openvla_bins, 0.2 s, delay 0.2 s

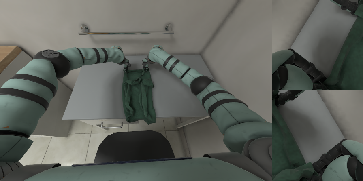R 73 -167 705, 5 61 79, -39 -72 58, 0, tips 11 29 105, 18 42 105, 2 41 107. L -78 -161 700, -5 61 79, -29 74 -60, 1, tips 12 -29 105, 18 -42 105, 4 -42 107. Base. Head -3 52. Camera 733, 1 -51 -86

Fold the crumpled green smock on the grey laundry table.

128 128 128 128 128 128 110 128 115 129 128 139 128 129 136 128 128 128 128 128 128 128 111 128 141 129 128 117 128 129 119 127 128 128 128 128 128
